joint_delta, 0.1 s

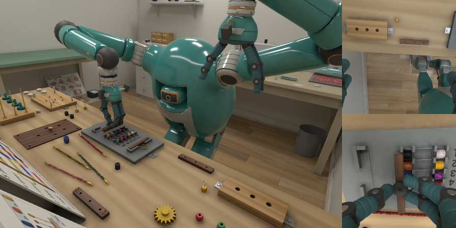R joints 130 60 -88 123 102 -78 -1, 404 -80 63, 1 0 -100, -1 100 0, 12, tips 0 -16 144, 12 14 146, -12 14 146. L joints 164 104 -91 118 -52 115 -35, 340 322 294, 0 0 -100, 0 -100 0, 126, tips 0 75 145, 12 -74 147, -12 -74 147. Torso joints 356. Base. Camera 851 517 434, -73 -54 -42, -60 80 4

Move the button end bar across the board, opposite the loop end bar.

R496563490532498498471488t500510496i500492497m500492497 L501499501499500502500500 T499 B500500500
